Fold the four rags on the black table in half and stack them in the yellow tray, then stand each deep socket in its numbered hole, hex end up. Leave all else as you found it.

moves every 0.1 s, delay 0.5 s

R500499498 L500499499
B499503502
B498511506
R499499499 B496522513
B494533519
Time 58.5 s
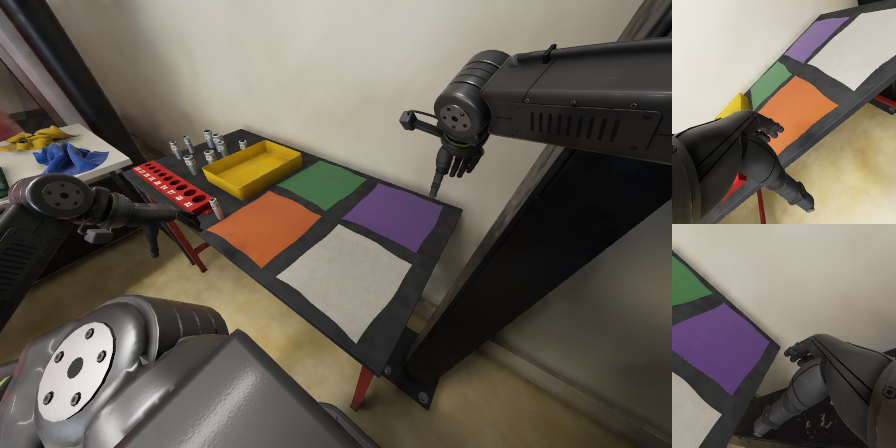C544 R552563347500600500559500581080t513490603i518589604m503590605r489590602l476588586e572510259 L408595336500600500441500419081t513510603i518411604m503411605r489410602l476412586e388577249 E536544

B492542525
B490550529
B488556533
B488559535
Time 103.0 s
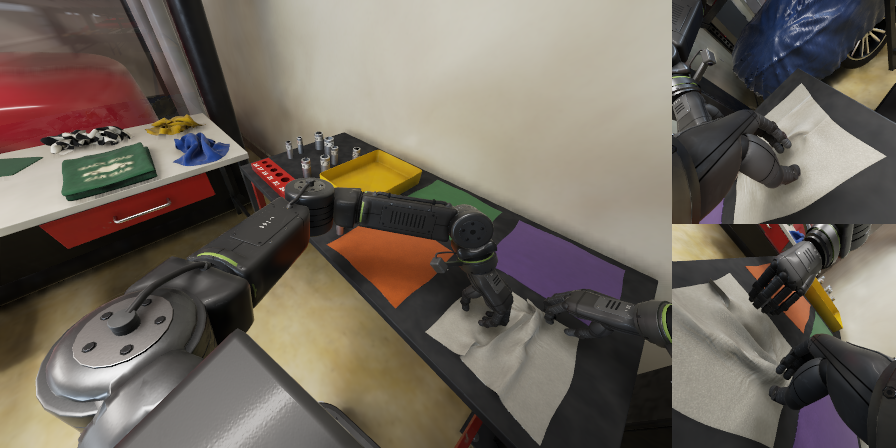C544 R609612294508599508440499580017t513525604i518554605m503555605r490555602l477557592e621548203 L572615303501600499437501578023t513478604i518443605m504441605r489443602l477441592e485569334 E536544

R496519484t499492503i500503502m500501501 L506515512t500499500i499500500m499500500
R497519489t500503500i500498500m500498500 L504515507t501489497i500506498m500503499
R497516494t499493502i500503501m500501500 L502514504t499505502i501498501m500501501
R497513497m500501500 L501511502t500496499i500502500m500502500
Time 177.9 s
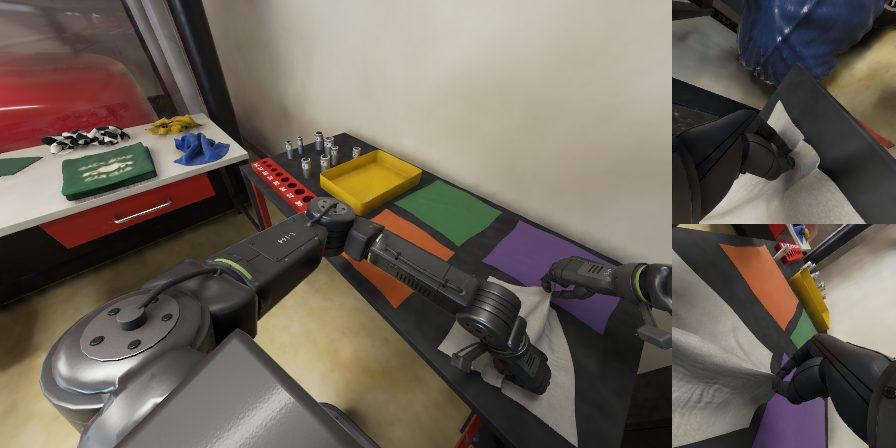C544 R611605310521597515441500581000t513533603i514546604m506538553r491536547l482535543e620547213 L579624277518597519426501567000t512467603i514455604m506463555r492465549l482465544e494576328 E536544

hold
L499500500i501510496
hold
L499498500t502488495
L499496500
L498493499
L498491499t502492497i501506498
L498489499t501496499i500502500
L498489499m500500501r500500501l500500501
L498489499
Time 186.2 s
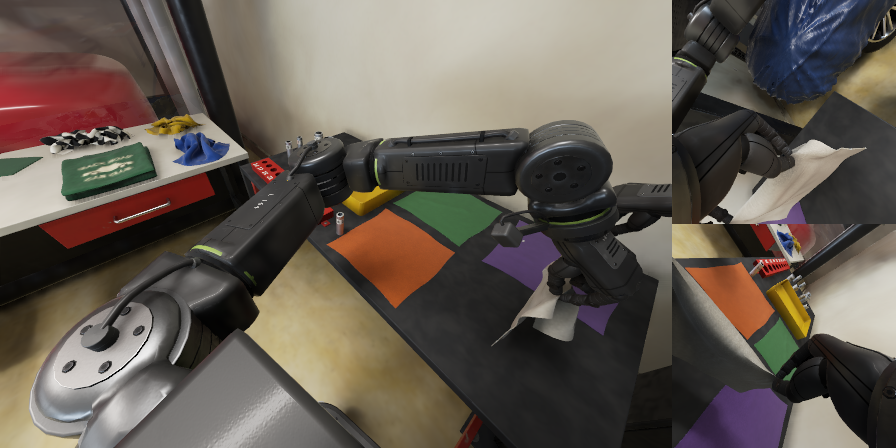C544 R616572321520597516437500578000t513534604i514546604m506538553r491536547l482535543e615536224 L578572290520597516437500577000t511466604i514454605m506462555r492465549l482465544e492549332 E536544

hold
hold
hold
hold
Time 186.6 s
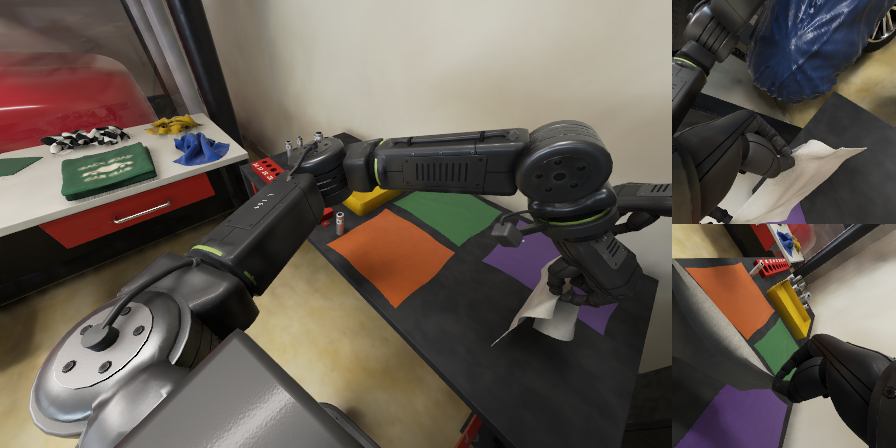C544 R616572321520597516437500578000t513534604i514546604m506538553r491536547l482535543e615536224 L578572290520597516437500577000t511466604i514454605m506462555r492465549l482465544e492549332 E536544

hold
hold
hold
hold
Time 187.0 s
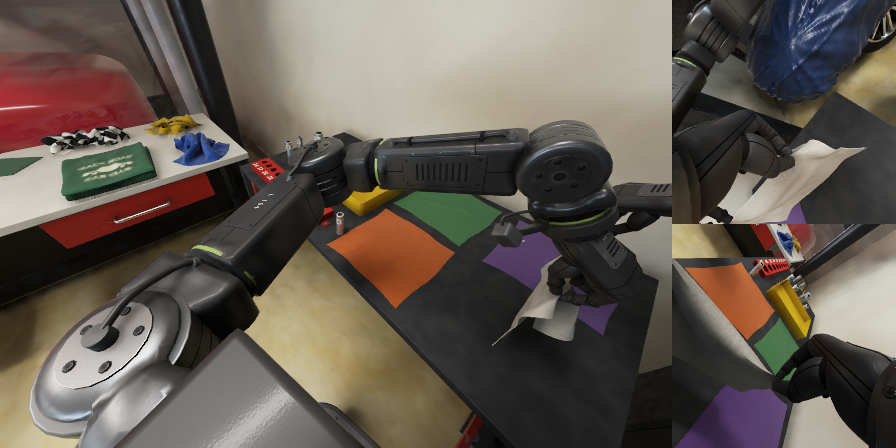C544 R616572321520597516437500578000t513534603i514546604m506538553r491536547l482535543e615536224 L578572290520597516437500577000t511466604i514454605m506462555r492465549l482465544e492549332 E536544

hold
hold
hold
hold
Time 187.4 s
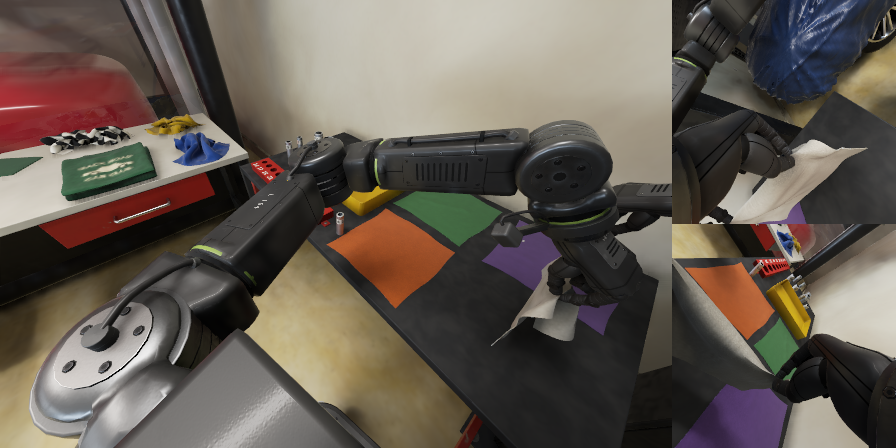C544 R616572321520597516437500578000t513534603i514546604m506538553r491536547l482535543e615536224 L578572290520597516437500577000t511466604i514454605m506462555r492465549l482465544e492549332 E536544

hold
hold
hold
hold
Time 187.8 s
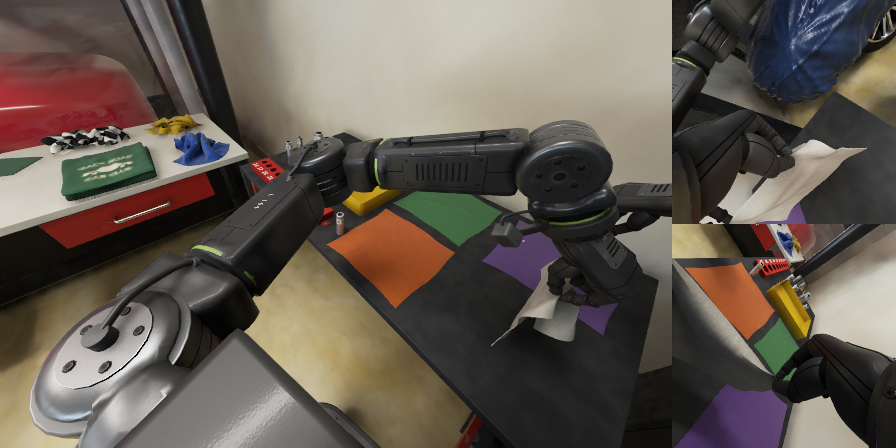C544 R616572321520597516437500578000t513534603i514546604m506538553r491536547l482535543e615536224 L578572290520597516437500577000t511466604i514454605m506462555r492465549l482465544e492549332 E536544

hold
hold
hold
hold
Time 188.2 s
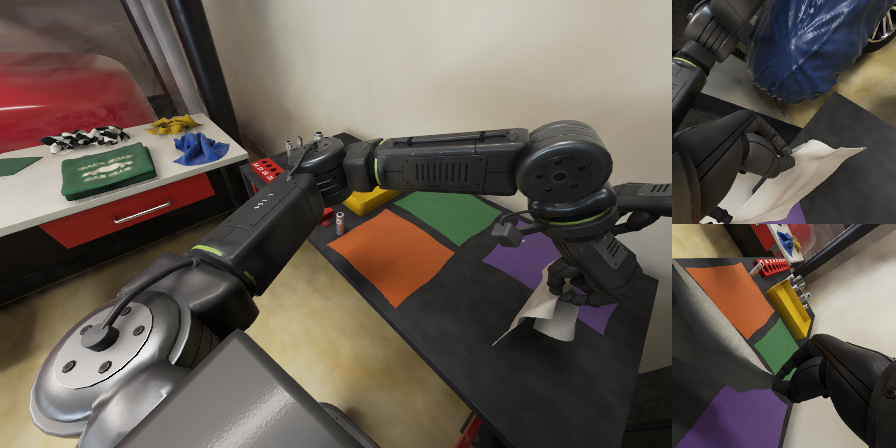C544 R616572321520597516437500578000t513534603i514546605m506538553r491536547l482535543e615536224 L578572290520597516437500577000t511466604i514454605m506462555r492465549l482465544e492549332 E536544

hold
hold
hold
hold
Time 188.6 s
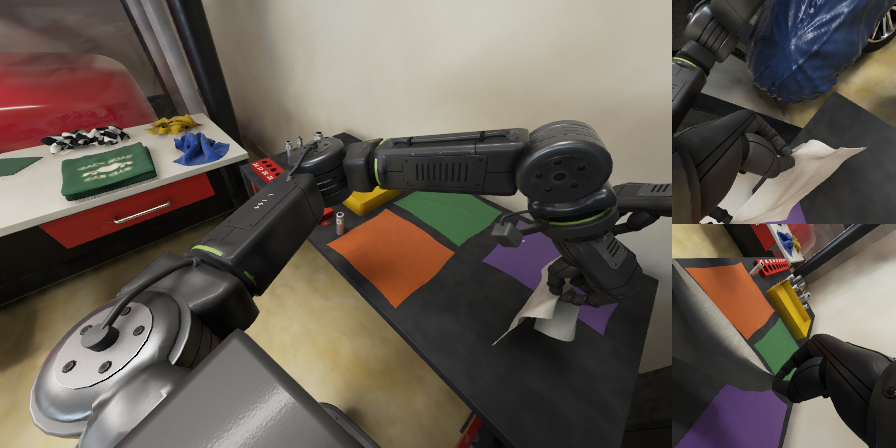C544 R616572321520597516437500578000t513534603i514546605m506538553r491536547l482535543e615536224 L578572290520597516437500577000t511466604i514454605m506462555r492465549l482465544e492549332 E536544

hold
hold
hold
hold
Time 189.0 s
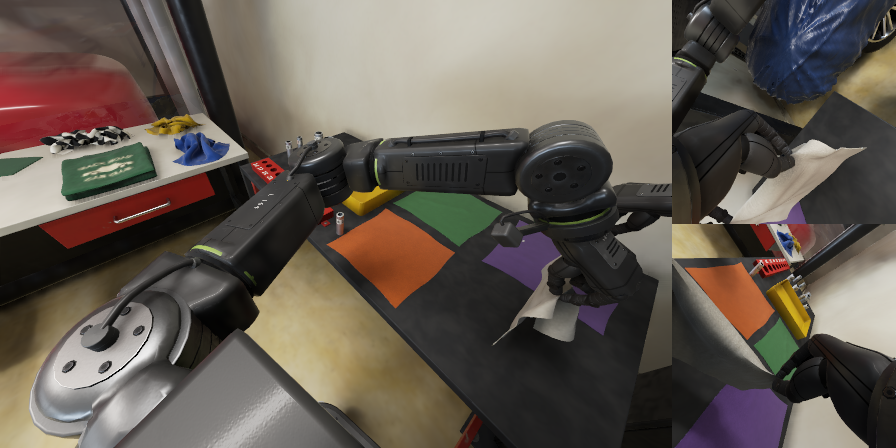C544 R616572321520597516437500578000t513534603i514546605m506538553r491536547l482535543e615536224 L578572290520597516437500577000t511466604i514454605m506462555r492465549l482465544e492549332 E536544

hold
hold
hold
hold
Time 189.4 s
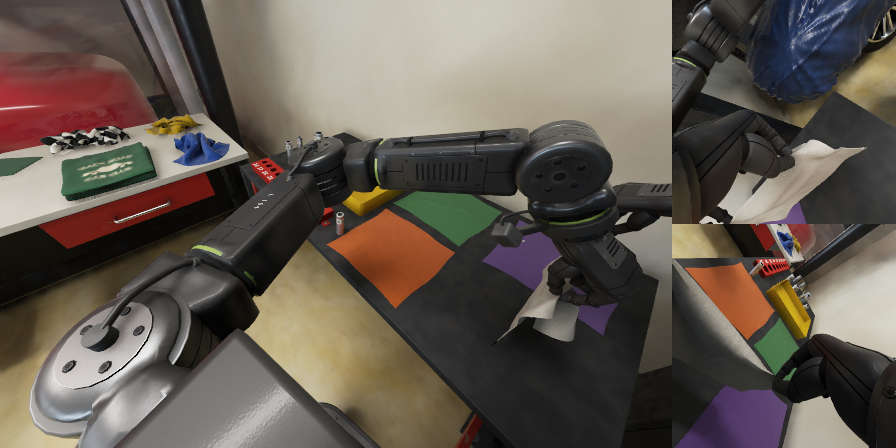C544 R616572321520597516437500578000t513534603i514546605m506538553r491536547l482535543e615536224 L578572290520597516437500577000t511466604i514454605m506462555r492465549l482465544e492549332 E536544

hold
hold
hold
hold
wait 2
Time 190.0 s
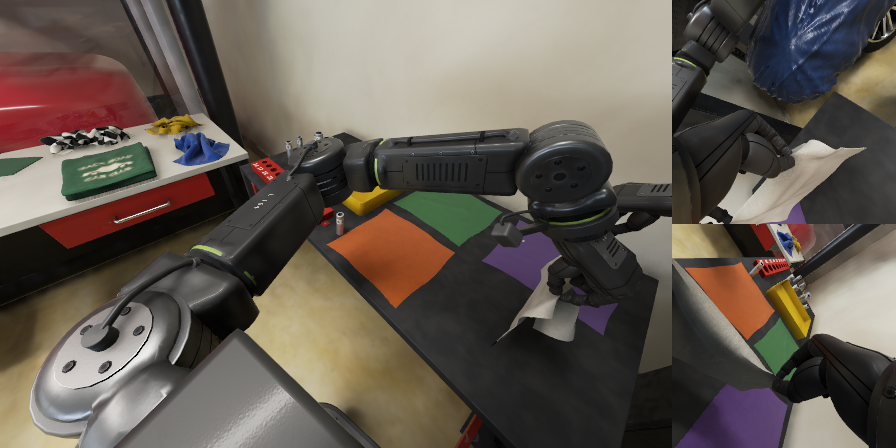C544 R616572321520597516437500578000t513534603i514546605m506538553r491536547l482535543e615536224 L578572290520597516437500577000t511466604i514454605m506462555r492465549l482465544e492549332 E536544

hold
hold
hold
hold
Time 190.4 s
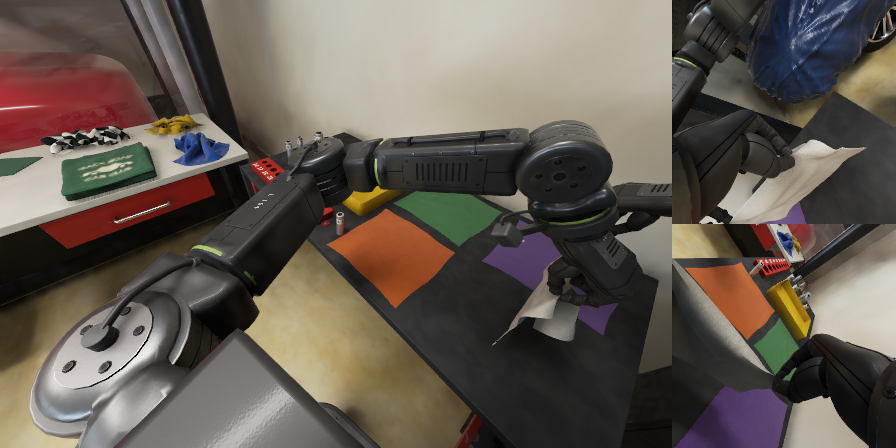C544 R616572321520597516437500578000t513534603i514546605m506538553r491536547l482535543e615536224 L578572290520597516437500577000t511466604i514454605m506462555r492465549l482465544e492549332 E536544

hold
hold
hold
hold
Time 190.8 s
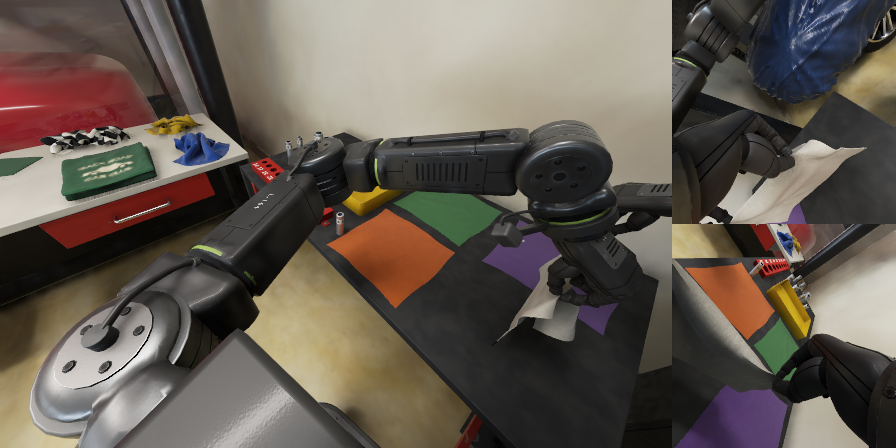C544 R616572321520597516437500578000t513534603i514546605m506538553r491536547l482535543e615536224 L578572290520597516437500577000t511466604i514454605m506462555r492465549l482465544e492549332 E536544

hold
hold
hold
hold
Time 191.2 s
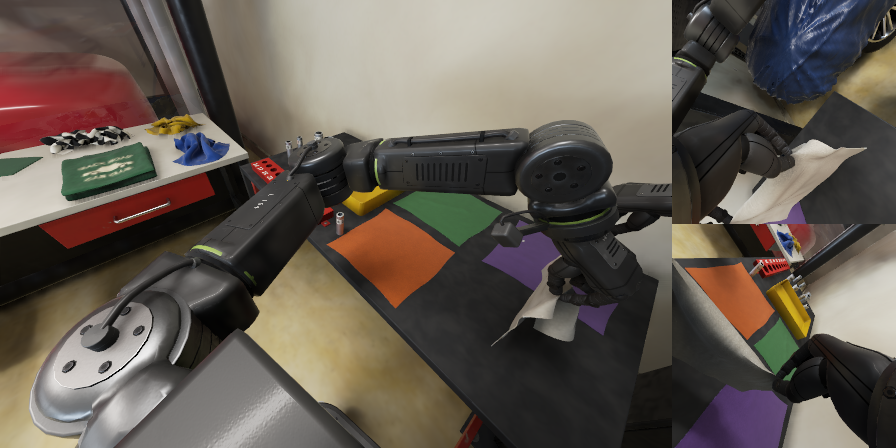C544 R616572321520597516437500578000t513534603i514546605m506538553r491536547l482535543e615536224 L578572290520597516437500577000t511466604i514454605m506462555r492465549l482465544e492549332 E536544

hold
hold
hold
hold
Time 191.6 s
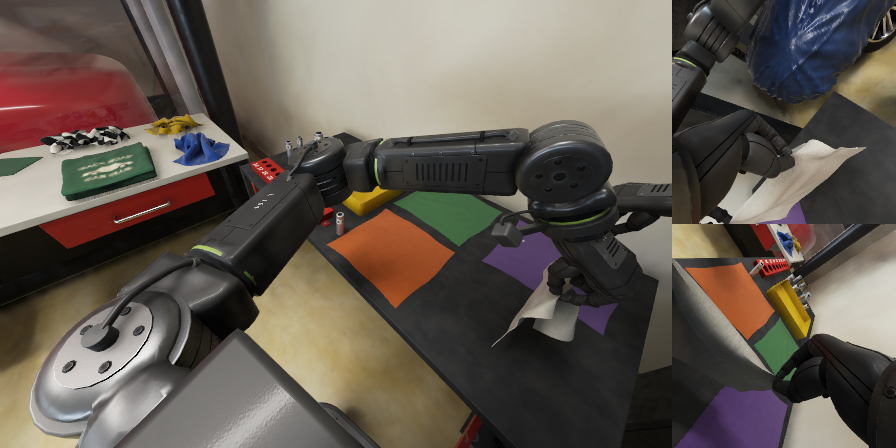C544 R616572321520597516437500578000t513534603i514546605m506538553r491536547l482535543e615536224 L578572290520597516437500577000t511466604i514454605m506462555r492465549l482465544e492549332 E536544

B503504500
B509515500
B517528500
B523540501
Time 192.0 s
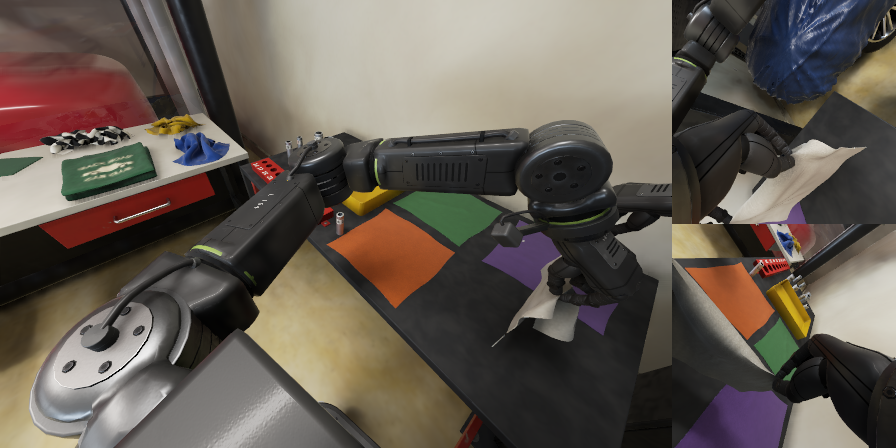C544 R616572321520597516437500578000t513534603i514546605m506538553r491536547l482535543e615536224 L578572290520597516437500577000t511466604i514454605m506462555r492465549l482465544e492549332 E536544

L496500504 B528548501
B531553501
B532552500
B529548500
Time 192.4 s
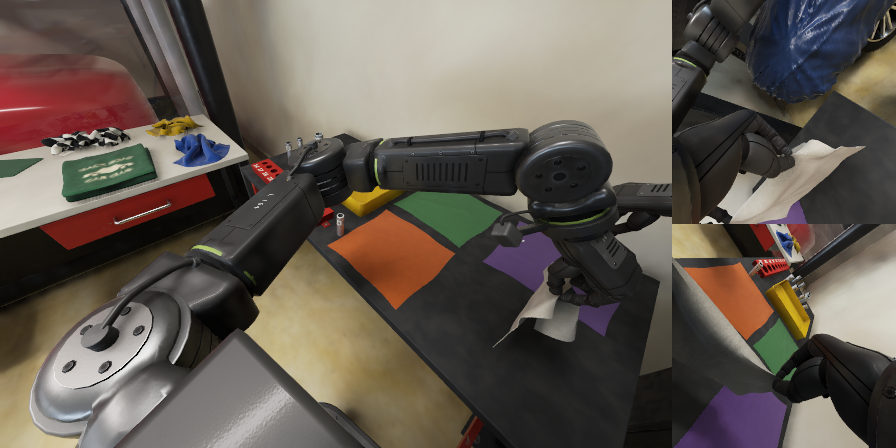C544 R616572321520597517437499578000t513534603i514546605m506538553r491536547l482535543e615536226 L578572290520597517437499577000t511466604i514454605m506462555r492465549l482465544e491550334 E536544

B523540501
B516528501
B509514500
B505507500
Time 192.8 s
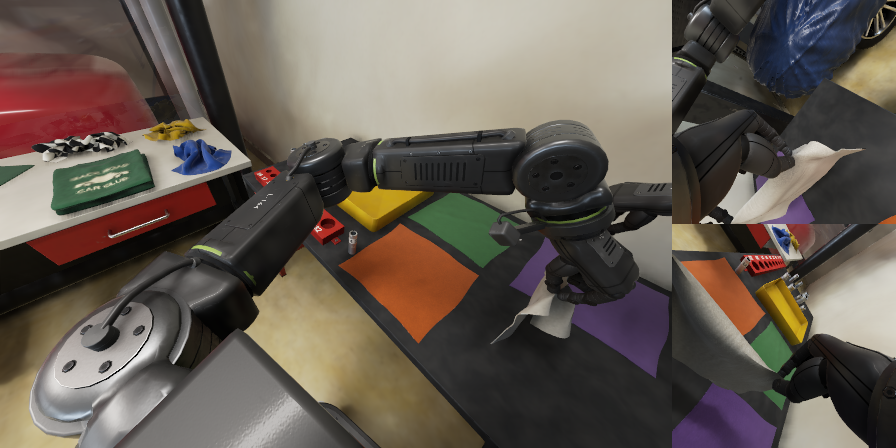C544 R616572321520597516437500578000t513534603i514546605m506538553r491536547l482535543e615536224 L578572290520597516437500577000t511466604i514454605m506462555r492465549l482465544e492550332 E536544

B506511500
B512520500
B518531500
B524540500
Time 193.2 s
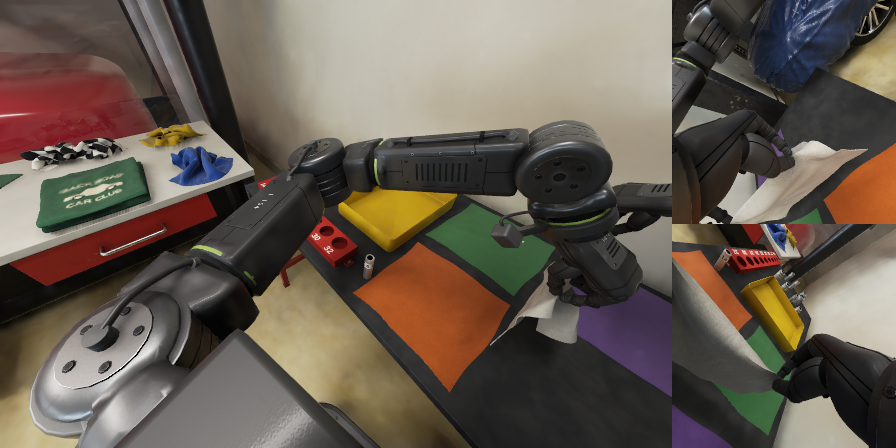C544 R616572320520597516437500578000t513534603i514546605m506538553r491536547l482535543e615536224 L578572289520597516437500577000t511466604i514454605m506462555r492465549l482465544e492549332 E536544

B529548500
B532553500
B534557500
B535559500
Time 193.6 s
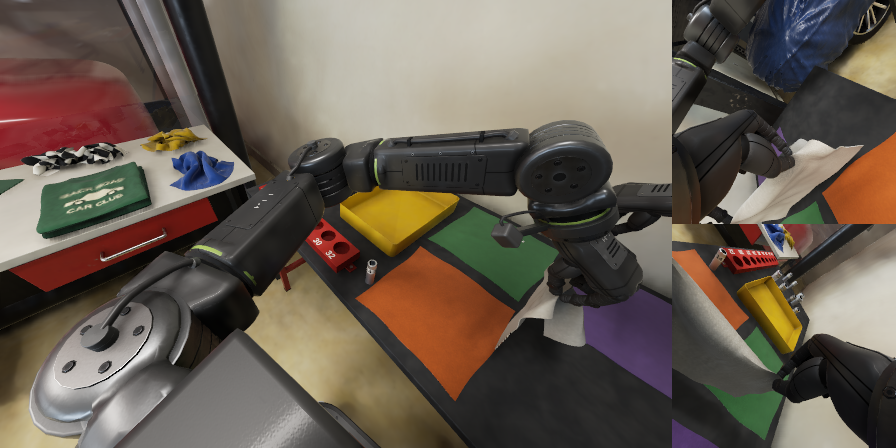C544 R616572321520597517437499578000t513534603i514546605m506538553r491536547l482535543e614536226 L578572290520597517437499577000t511466604i514454605m506462555r492465549l482465544e491550334 E536544

B536560500
B535558500
B533555500
B530549500
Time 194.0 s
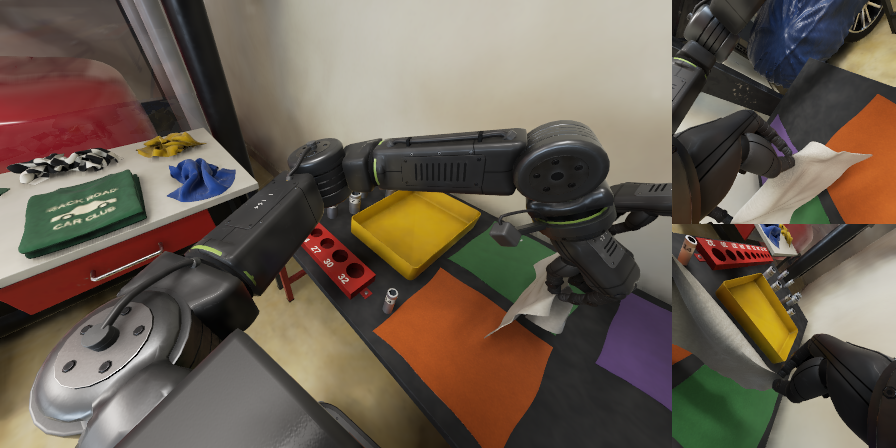C544 R616572321520597516437500578000t513534603i514546605m506538553r491536547l482535543e615536225 L578572290520597516437500577000t511466604i514454605m506462555r492465549l482465544e492550333 E536544

B526543500
B520534500
B515525500
B509515500
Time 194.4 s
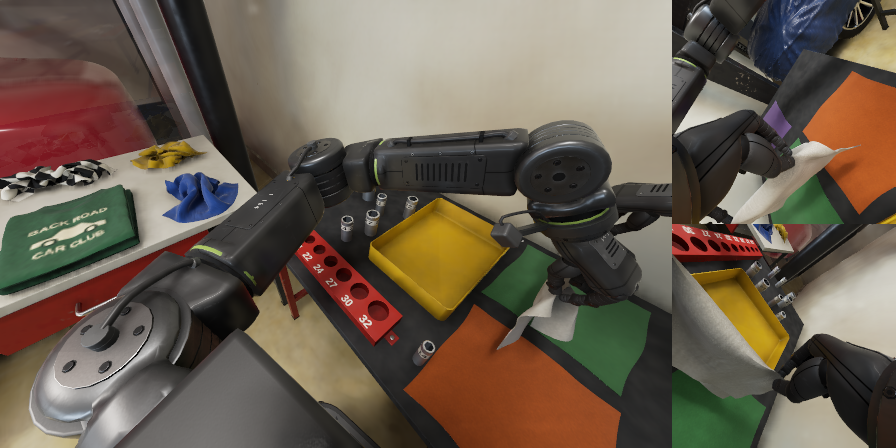C544 R616572321520597516437500578000t513534603i514546605m506538553r491536547l482535543e616536224 L578572290520597516437500577000t511466604i514454605m506462555r492465549l482465544e492549332 E536544

hold
hold
hold
hold
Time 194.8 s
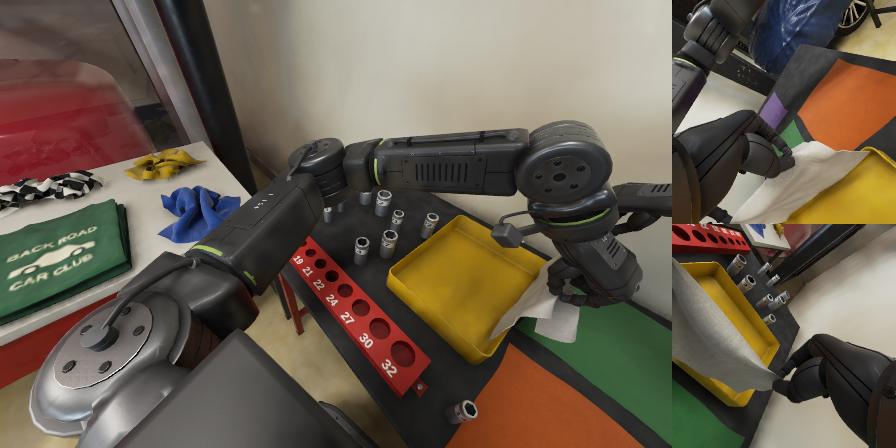C544 R616572321520597516437500578000t513534603i514546605m506538553r491536547l482535543e616536223 L578572289520597516437500577000t511466604i514454605m506462555r492465549l482465544e492549331 E536544

hold
hold
hold
hold
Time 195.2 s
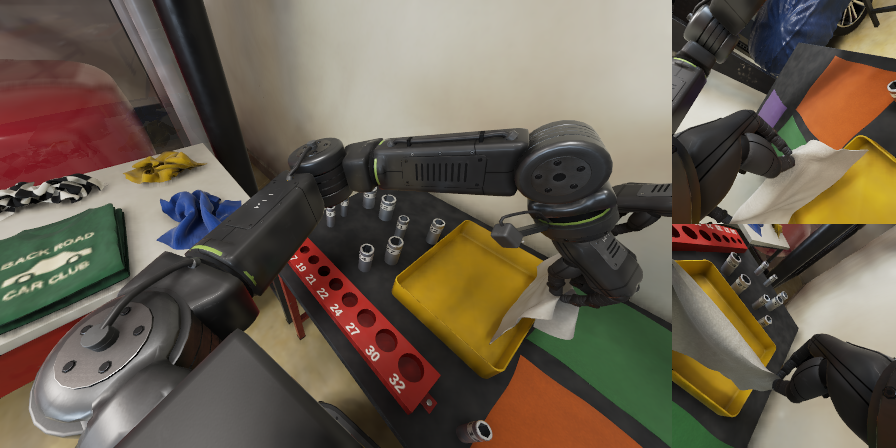C544 R616572321520597516437500578000t513534603i514546605m506538553r491536547l482535543e615536223 L578572289520597516437500577000t511466604i514454605m506462555r492465549l482465544e492549332 E536544

hold
hold
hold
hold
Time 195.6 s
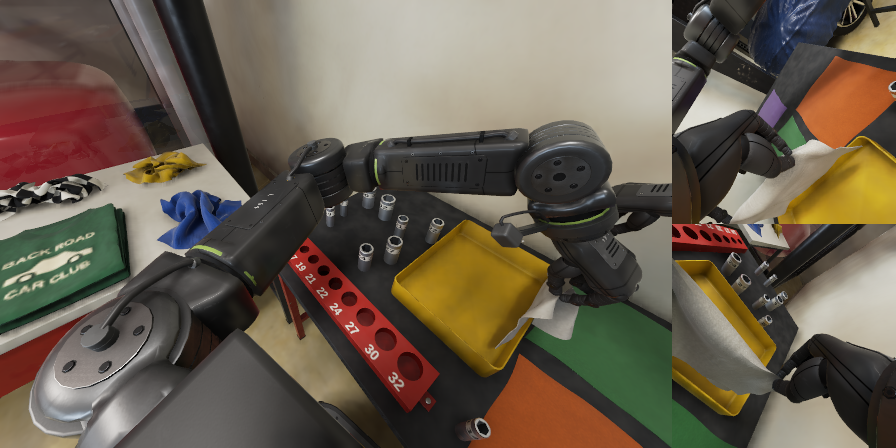C544 R616572321520597516437500578000t513534603i514546605m506538553r491536547l482535543e615536224 L578572290520597516437500577000t511466604i514454605m506462555r492465549l482465544e492549332 E536544

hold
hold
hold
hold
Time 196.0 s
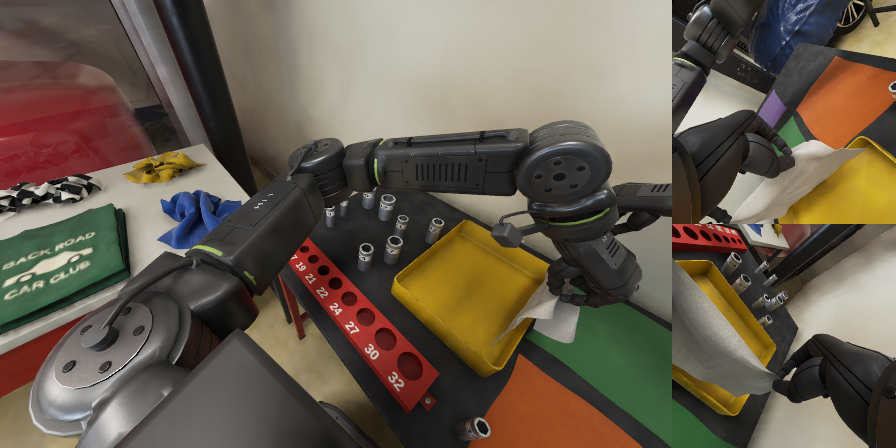C544 R616572321520597516437500578000t513534603i514546605m506538553r491536547l482535543e615536224 L578572290520597516437500577000t511466604i514454605m506462555r492465549l482465544e492549332 E536544

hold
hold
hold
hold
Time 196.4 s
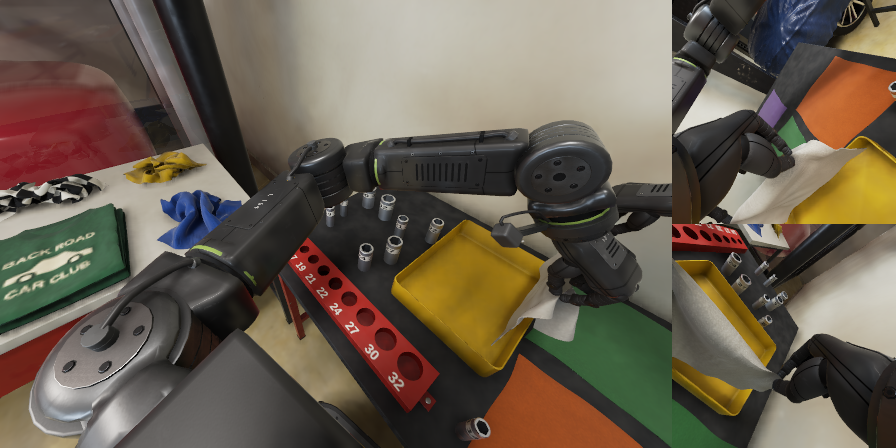C544 R616572321520597516437500578000t513534603i514546605m506538553r491536547l482535543e615536224 L578572290520597516437500577000t511466604i514454605m506462555r492465549l482465544e492549332 E536544

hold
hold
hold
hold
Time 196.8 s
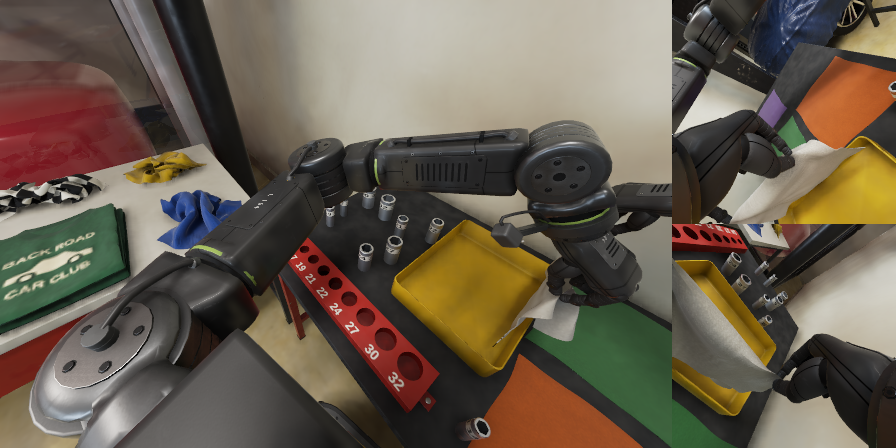C544 R616572321520597516437500578000t513534603i514546605m506538553r491536547l482535543e615536224 L578572290520597516437500577000t511466604i514454605m506462555r492465549l482465544e492549332 E536544

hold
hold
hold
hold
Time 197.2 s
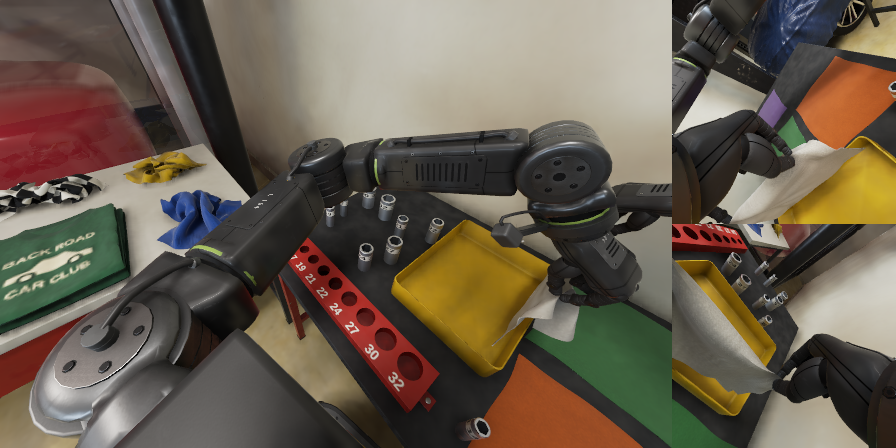C544 R616572321520597516437500578000t513534603i514546605m506538553r491536547l482535543e615536224 L578572290520597516437500577000t511466604i514454605m506462555r492465549l482465544e492549332 E536544

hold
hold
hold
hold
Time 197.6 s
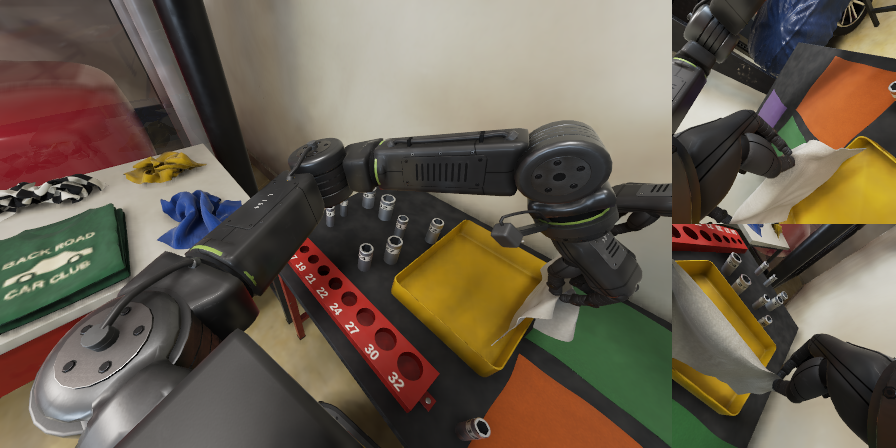C544 R616572321520597516437500578000t513534603i514546605m506538553r491536547l482535543e615536224 L578572290520597516437500577000t511466604i514454605m506462555r492465549l482465544e492549332 E536544

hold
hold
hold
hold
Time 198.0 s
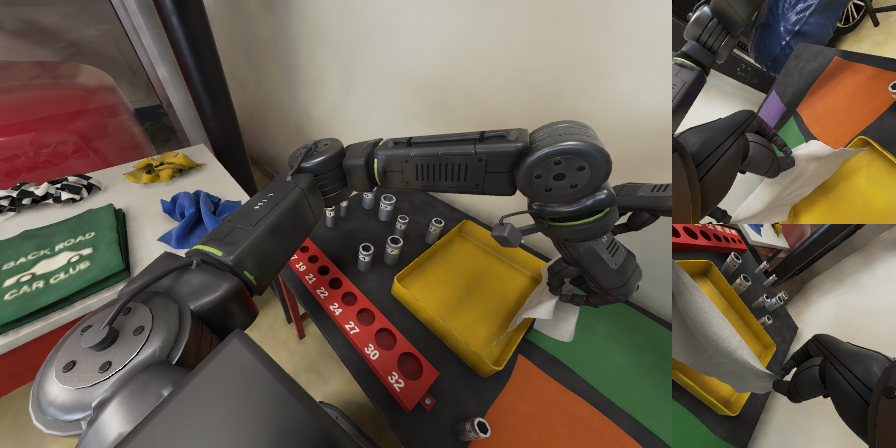C544 R616572321520597516437500578000t513534603i514546605m506538553r491536547l482535543e615536224 L578572290520597516437500577000t511466604i514454605m506462555r492465549l482465544e492549332 E536544

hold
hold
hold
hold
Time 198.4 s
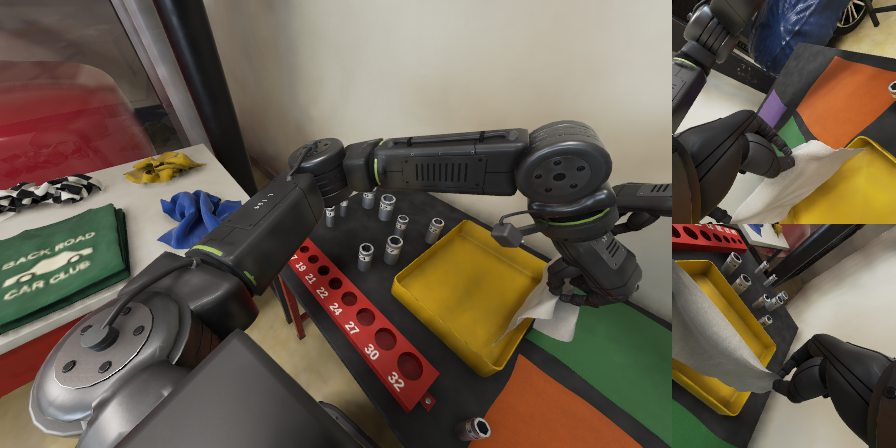C544 R616572321520597516437500578000t513534603i514546605m506538553r491536547l482535543e615536224 L578572290520597516437500577000t511466604i514454605m506462555r492465549l482465544e492549332 E536544

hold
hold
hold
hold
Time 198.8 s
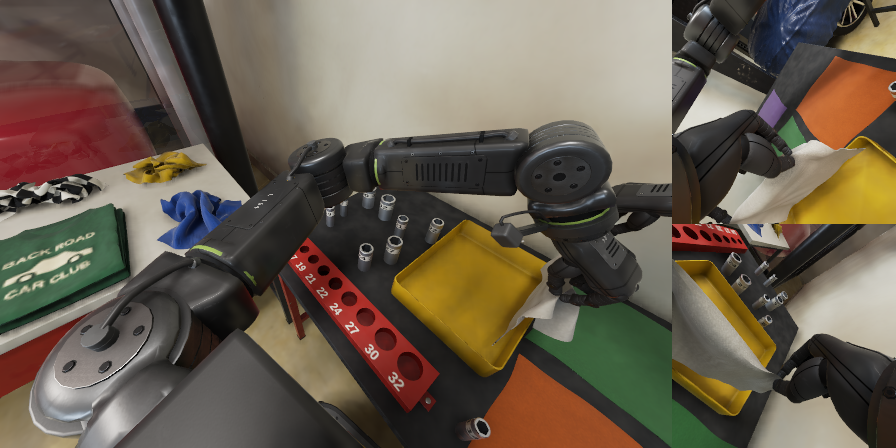C544 R616572321520597516437500578000t512534603i514546605m506538553r491536547l482535543e615536224 L578572290520597516437500577000t511466604i514454605m506462555r492465549l482465544e492549332 E536544

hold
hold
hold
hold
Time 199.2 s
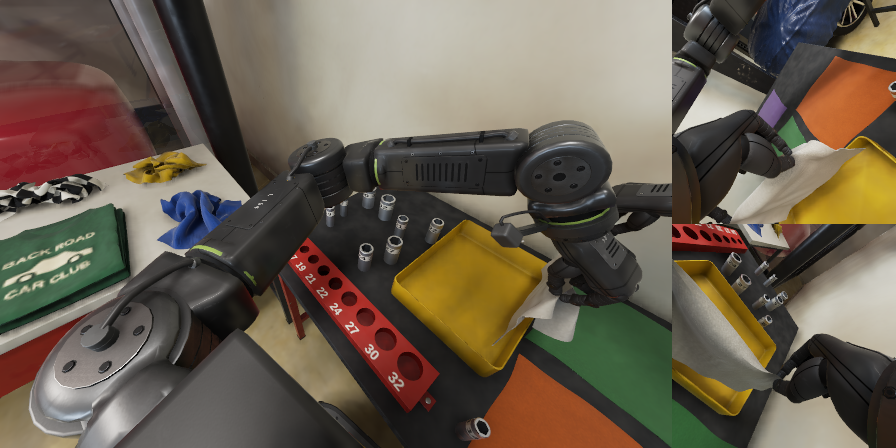C544 R616572321520597516437500578000t512534603i514546605m506538553r491536547l482535543e615536224 L578572290520597516437500577000t511466604i514454605m506462555r492465549l482465544e492549332 E536544

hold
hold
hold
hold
